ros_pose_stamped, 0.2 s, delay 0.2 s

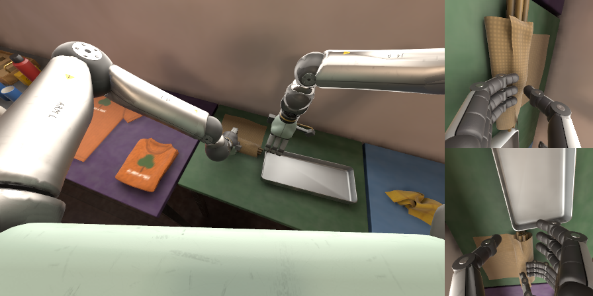R 495 -194 105, 1 1 -100, -93 37 0, 60, tips 0 -40 145, 23 38 146, 0 38 146, -23 38 147. L 540 -36 51, 65 -25 -72, 67 -26 69, 9, tips 0 17 145, 23 -9 144, 0 -9 144, -23 -9 144. Base. Camera 121 2 657, 53 1 -85, 3 -100 0
right_pose: {position: {x: 0.4950, y: -0.1942, z: 0.1048}, orientation: {x: -0.561, y: 0.828, z: 0.002, w: 0.005}}
right_gripper: {position: 0.0601}
right_thumb: {thumb_x: 0.0000, thumb_y: -0.0396, thumb_z: 0.1449}
right_index: {index_x: 0.0230, index_y: 0.0377, index_z: 0.1465}
right_middle: {middle_x: 0.0000, middle_y: 0.0382, middle_z: 0.1464}
right_ring: {ring_x: -0.0230, ring_y: 0.0378, ring_z: 0.1470}
left_pose: {position: {x: 0.5404, y: -0.0355, z: 0.0506}, orientation: {x: 0.765, y: 0.524, z: 0.211, w: 0.309}}
left_gripper: {position: 0.0089}
left_thumb: {thumb_x: 0.0000, thumb_y: 0.0174, thumb_z: 0.1450}
left_index: {index_x: 0.0230, index_y: -0.0093, index_z: 0.1438}
left_middle: {middle_x: 0.0000, middle_y: -0.0092, middle_z: 0.1436}
left_ring: {ring_x: -0.0230, ring_y: -0.0088, ring_z: 0.1436}
base: {forward: 0.0000, left: 0.0000, turn_left: 0.000}

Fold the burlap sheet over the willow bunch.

right_pose: {position: {x: 0.4951, y: -0.1943, z: 0.1045}, orientation: {x: -0.561, y: 0.828, z: 0.002, w: 0.005}}
right_gripper: {position: 0.0607}
right_thumb: {thumb_x: 0.0000, thumb_y: -0.0397, thumb_z: 0.1447}
right_index: {index_x: 0.0230, index_y: 0.0378, index_z: 0.1464}
right_middle: {middle_x: 0.0000, middle_y: 0.0385, middle_z: 0.1461}
right_ring: {ring_x: -0.0230, ring_y: 0.0379, ring_z: 0.1469}
left_pose: {position: {x: 0.5901, y: -0.0535, z: 0.0364}, orientation: {x: 0.760, y: 0.521, z: 0.221, w: 0.320}}
left_gripper: {position: 0.0251}
left_thumb: {thumb_x: 0.0000, thumb_y: 0.0176, thumb_z: 0.1447}
left_index: {index_x: 0.0230, index_y: -0.0260, index_z: 0.1500}
left_middle: {middle_x: 0.0000, middle_y: -0.0258, middle_z: 0.1497}
left_ring: {ring_x: -0.0230, ring_y: -0.0265, ring_z: 0.1497}
base: {forward: 0.0001, left: 0.0000, turn_left: 0.000}
